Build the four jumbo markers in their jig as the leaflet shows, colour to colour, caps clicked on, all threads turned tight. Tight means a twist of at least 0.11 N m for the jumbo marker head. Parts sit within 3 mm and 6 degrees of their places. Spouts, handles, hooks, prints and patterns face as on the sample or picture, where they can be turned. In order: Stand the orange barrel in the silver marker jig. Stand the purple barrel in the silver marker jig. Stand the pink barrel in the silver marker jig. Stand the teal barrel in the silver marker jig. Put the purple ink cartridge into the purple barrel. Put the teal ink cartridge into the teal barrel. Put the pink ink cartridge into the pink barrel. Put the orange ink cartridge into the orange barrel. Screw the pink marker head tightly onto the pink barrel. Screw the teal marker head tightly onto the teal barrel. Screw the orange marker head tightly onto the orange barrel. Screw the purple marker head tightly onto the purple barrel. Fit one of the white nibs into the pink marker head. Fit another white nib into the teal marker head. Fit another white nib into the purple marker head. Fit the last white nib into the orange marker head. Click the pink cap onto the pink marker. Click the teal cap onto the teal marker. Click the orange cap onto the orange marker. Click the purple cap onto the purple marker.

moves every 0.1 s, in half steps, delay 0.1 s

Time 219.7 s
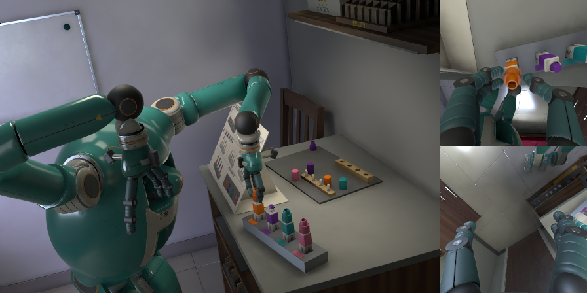C522 R446628478500600501537499593126t500425646i512574647m488574647e375582456 L503682585501600500526500403035t500526645i512474646m488474646e514615657

hold
L500502500
L500502500500498500500t500496499i500504499m500503499
L498502500500494500500t500499500i500501500m500501500
L498502500500490500500t500495499i500505499m500504499e500494498
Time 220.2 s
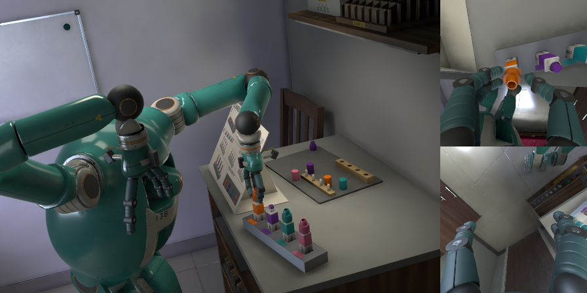C522 R446628478500600501537499593126t500425646i512574647m488574647e375582456 L503683585501600500527500404035t500526645i512475646m488474646e514615658

L500502500500478500500t500501501i500499501m500499501e500496500
L502500500500464500500m500499501
L502500502500440500500
L500502502500418500500e498494498
L500500500500408500500i500499500
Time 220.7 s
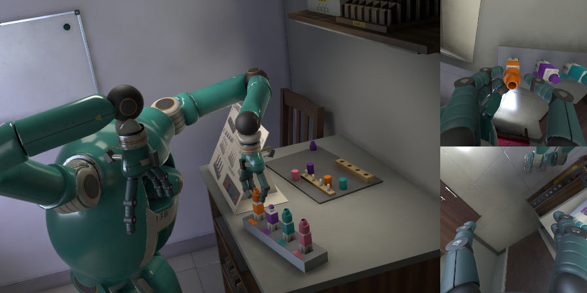C522 R446628478500600501537499593126t500425646i512574647m488574647e375582456 L503683585501600500560500420036t500527645i512475647m488474647e514615658

L502500500500406500500
L502500502500406500500
L502500502500406500500
L500500502500406500500e498494498
L500500502500406500500
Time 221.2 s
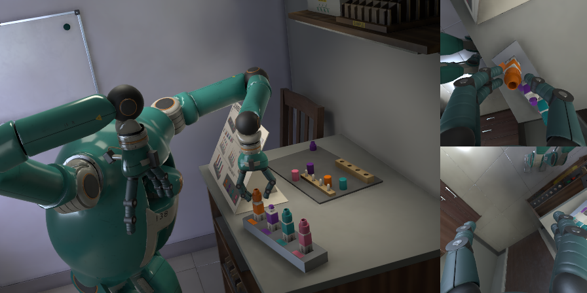C522 R446628478500600501537499593126t500425646i512574647m488574647e375582456 L504683586501600500600499494036t500527646i512474647m488474647e514614658

L500500502500406500500
L500500502500406500500
L500500502500406500500e500496502
L498500502500412500500
L498500500500444500500
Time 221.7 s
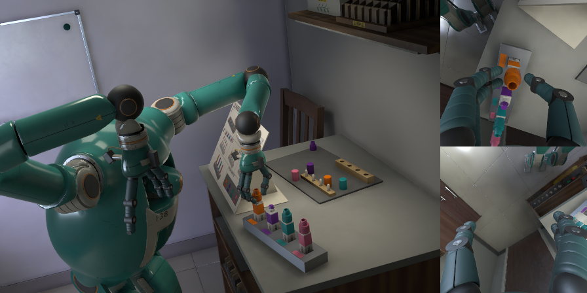C522 R446628478500600501537499593126t500425646i512574647m488574647e375582456 L503683586501600500569499572036t500527646i512474647m488474647e514613658

hold
hold
hold
L502500500t500492500i500509500m500509500
L504498501t500495499i500504499m500504499
Lt500481493i500516495m500515495
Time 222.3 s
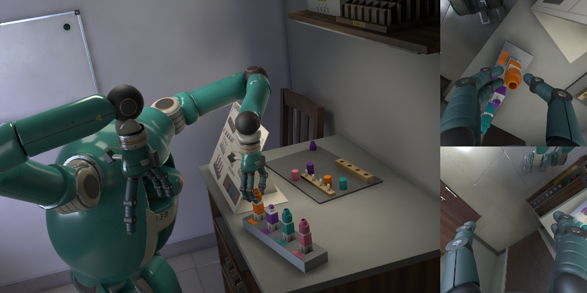C522 R446628478500600501537499593126t500425646i512574647m488574647e375582456 L504683586501600500557499582029t500523646i512477647m488478647e514613658

Lt500495500i500506500m500505500
L500500500500506500500t500501501i500500501m500499501
L500500500500514500500t500484493i500513495m500512496
L500500500500524500500t500467481i500526487m500525488
L500500498500540500500t500460472i500534482m500532483
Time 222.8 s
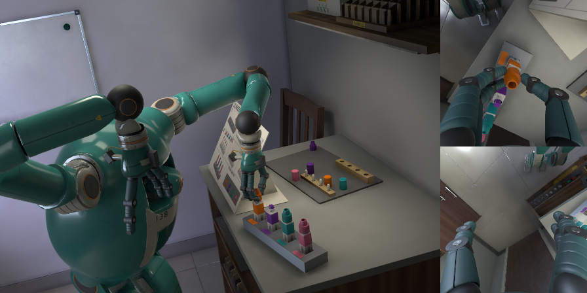C522 R446628478500600501537499593126t500425646i512574647m488574647e375582456 L504683586501600500562499578019t500518644i512481646m488482646e514613658

L500500498500568500500t500462474e500498498
L500502498500596500500t500462474i500534482m500531484
L502502498500608500500
L502502498500610500500i500535482e501502496
L500502498500612500500
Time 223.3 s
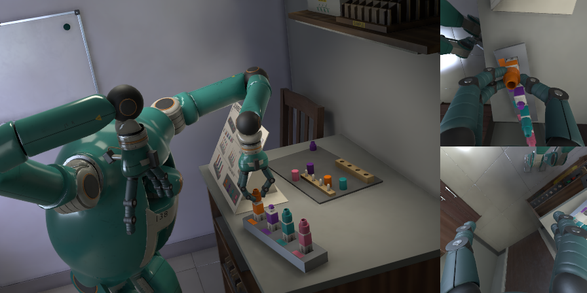C522 R446628478500600501537499593126t500425646i512574647m488574647e375582456 L504683586500600500599500513017t500516643i512482646m488484645e514614658

L500502498500612500500
L500502500500614500500
L498502500500612498500e502498500
L498502498498612498500
L498502498498612500500
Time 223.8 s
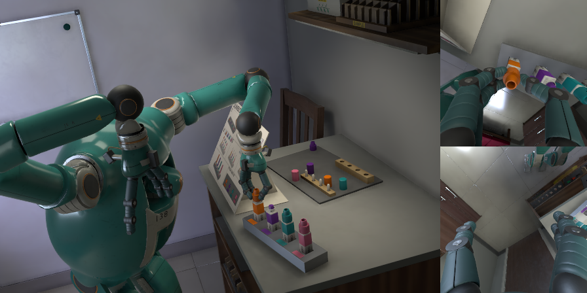C522 R446628478500600501537499593126t500425646i512574647m488574647e375582456 L504683585501600501562500422017t500516643i512482646m488484645e514615657

L498502500500612500500
L498502500500612500500e500500500
L498502500498610500500
L500502500498612500500
L498502502500612502500
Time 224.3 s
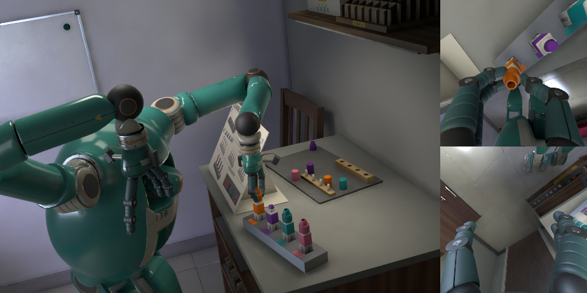C522 R446628478500600501537499593126t500425646i512574647m488574647e375581456 L503683585501600501465501407017t500516643i512482646m488484645e514615657

L498502500500612502500e501500504
L500502500498612502500
L500502502498612500500
L498502502500612500500e500500502
L498502502500612502500
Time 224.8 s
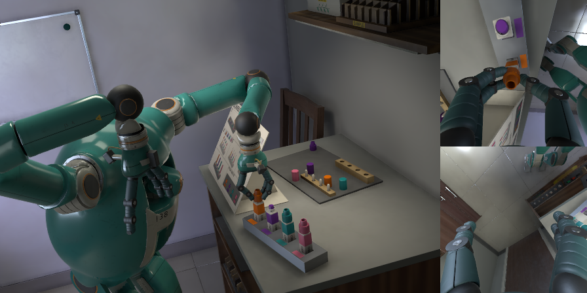C522 R446628478500600501537499593126t500425646i512574647m488574647e375582456 L503683586501600500401501483016t500516643i512482646m488484645e514616658

L500502502500612502500
L500502502500612500500
L500502502500612500500e500500502
L502502502500612502500
L502502500500612502500
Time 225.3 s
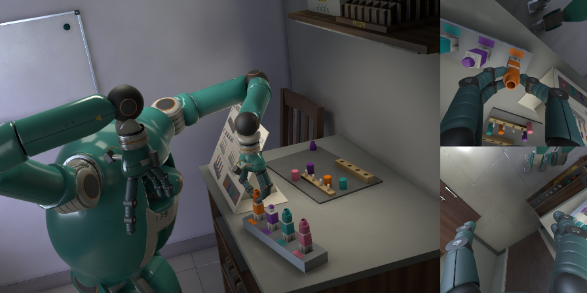C522 R446628478500600501537499593126t500425646i512574647m488574647e375582456 L503683586501600500435501576016t500516643i512482646m488484645e514617658

L502502500500606500500
L500502500502566500500t500463476i500535481e502498500
L500500500502524500500
hold
hold
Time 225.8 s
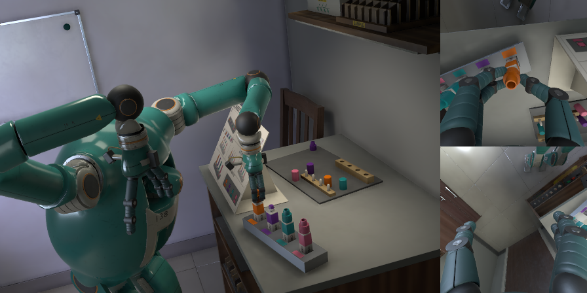C522 R446628478500600501537499593126t500425646i512574647m488574647e375582456 L503683586501600500489500599017t500516643i512482646m488484645e514617659

Lt500470484i500528487m500524489
Lt500489496i500510497m500509497
L500500502500496500500t500501500i500499500m500499500
L500500500500490500500t500502500i500498500m500498500
L500500500500478500500t500502500i500497500m500497500
L498500500500462500500t500503500i500497500m500497500
L498500500500432500500t500506501i500495500m500494501
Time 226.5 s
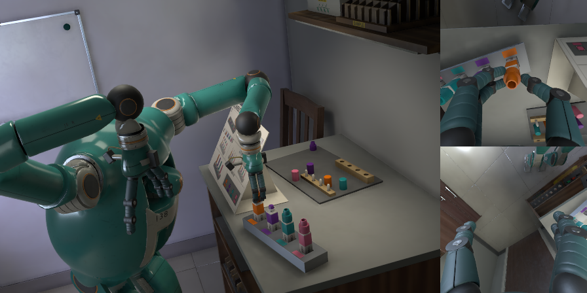C522 R446628478500600501537499593126t500425646i512574647m488574647e375582456 L503683586501600500481500598023t500520644i512479646m488481645e514617659

L498500500500404500500t500506501i500496500
L498500500500390500500m500496501e500496500
L498500498500388500500
L500500498500388500500e499492494
L500500498500388500500m500499500
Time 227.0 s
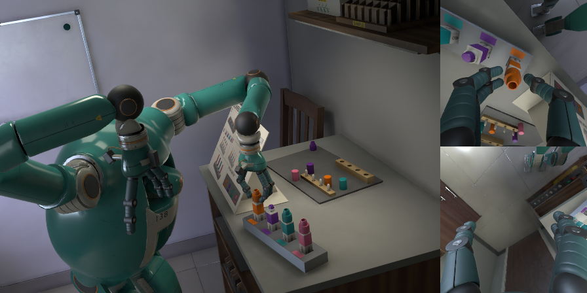C522 R446628478500600501537499593126t500425646i512574647m488574647e375582456 L503683586501600500414500551034t500526645i512474646m488475646e514617658

L500500498500388500500
L500502498502388500500
L500500498502388500500t500501501e501494494
L500500498500388500500
L500500500500388498500
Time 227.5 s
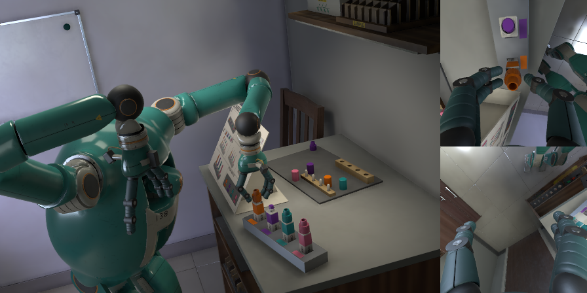C522 R446628478500600501537499593126t500425646i512574647m488574647e375581456 L503683585500600501413501452035t500526645i512474646m488474647e514616657

L500500500500388500500
L502500498500388500500e500494500
L504500499500388500500
L502500500500388500500
L502500500500388500500
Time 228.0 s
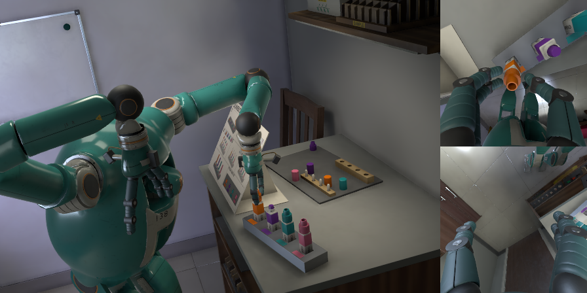C522 R446628478500600501537499593126t500425646i512574647m488574647e375582456 L503683585500600500496500400036t500527646i512474646m488474647e514615657

L502500500500386498500e500494498
L502500500502388498500
L500500500500388500500
L500498500500388500500
L502500502500388500500e498494502
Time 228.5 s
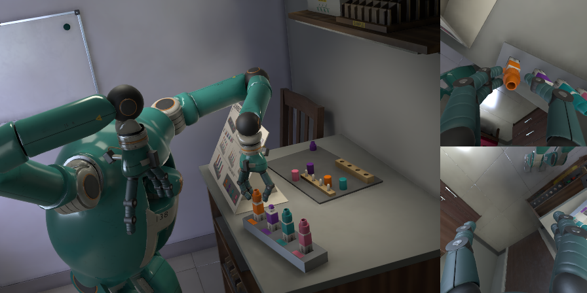C522 R446628478500600501537499593126t500425646i512574647m488574647e375582456 L504683585501600501585500447036t500527646i512474646m488474647e514615657

L502500502500388500500
L500500502500388500500
L499502504500388500500
L500500502500388500500e498490500
L500500502500394500500
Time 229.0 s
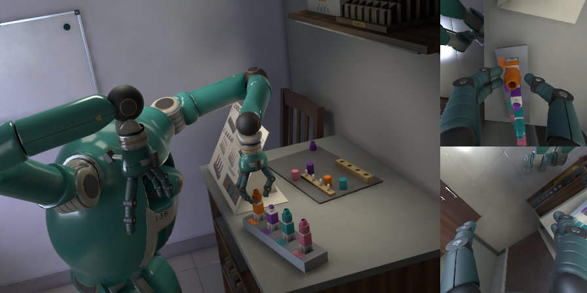C522 R446628478500600501537499593126t500425646i512574647m488574647e375581456 L504683586501600500589499545036t500527646i512474646m488474647e514614658

L500500502500432500500
L500500500500476500500
hold
hold
L498498500t500495500i500504500m500504500
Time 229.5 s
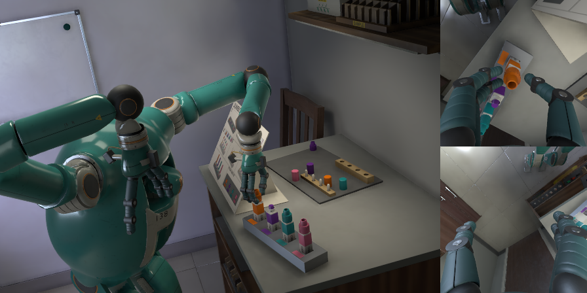C522 R446628478500600501537499593126t500425646i512574647m488574647e375582456 L504683586501600500556499583036t500527646i512474646m488474647e514613658

Lt500488500i500511500m500511500
Lt500488496i500508498m500508498
L500500500500502500500t500497500i500502500m500502500
L500500500500506500500t500493498i500505499m500505499
L500500500500514500500t500476489i500519493m500519493
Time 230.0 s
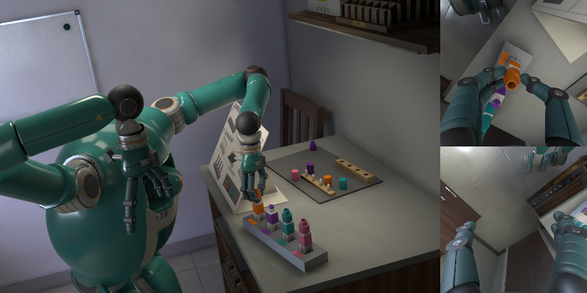C522 R446628478500600501537499593126t500425646i512574647m488574647e375582456 L503683586501600500557499582022t500519645i512480646m488480646e514613658

L500500500500526500500t500462476i500531485m500531485
L500500500500540500500t500459471i500534482m500534482
L500500500500568500500t500461474
L500500498500594500500
L500502498500608500500e501500496
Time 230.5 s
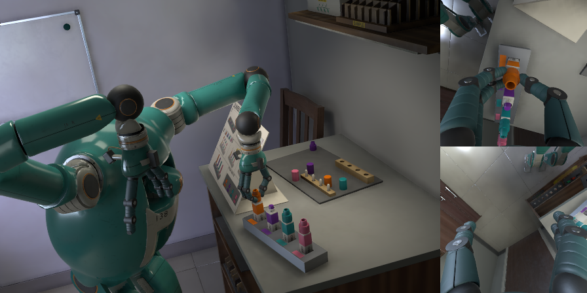C522 R446628478500600501537499593126t500425646i512574647m488574647e375582456 L503683586501600500586499552017t500515644i512482646m488482646e514614658

L500502498500612500500t500462475
L500502498500612500500
L500502498500610500500
L500502498500610500500e502500500
L498502500500612500500
